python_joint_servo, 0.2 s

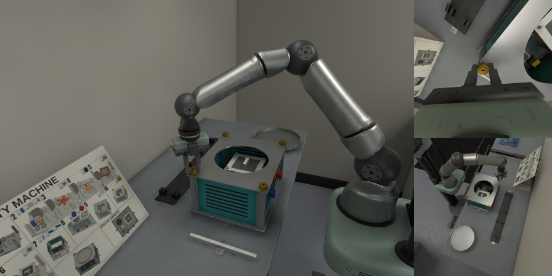R joints 18 38 50 90 -31 67 86, 570 152 189, 0 0 -100, -72 -69 0, 25. Torso joints 510. Base. Camera 181 789 671, 41 -80 -44, -90 -44 -5
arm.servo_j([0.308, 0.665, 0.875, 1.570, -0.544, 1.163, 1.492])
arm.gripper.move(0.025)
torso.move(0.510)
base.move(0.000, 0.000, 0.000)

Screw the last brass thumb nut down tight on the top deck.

arm.servo_j([0.248, 0.626, 0.772, 1.569, -0.470, 1.138, 1.927])
arm.gripper.move(0.000)
